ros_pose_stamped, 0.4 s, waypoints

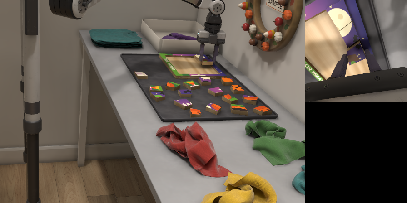R 849 199 49, 0 -1 -100, 98 -19 0, 45. Base. Camera 53 -1532 663, 29 87 -41, 96 -27 11
pose: {position: {x: 0.8489, y: 0.1993, z: 0.0493}, orientation: {x: 0.772, y: 0.635, z: -0.005, w: 0.004}}
gripper: {position: 0.0447}
base: {forward: 0.0000, left: 0.0000, turn_left: 0.000}

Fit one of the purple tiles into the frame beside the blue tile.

pose: {position: {x: 0.8514, y: 0.2040, z: 0.0345}, orientation: {x: 0.772, y: 0.635, z: -0.005, w: 0.004}}
gripper: {position: 0.0349}
base: {forward: 0.0001, left: 0.0000, turn_left: 0.000}
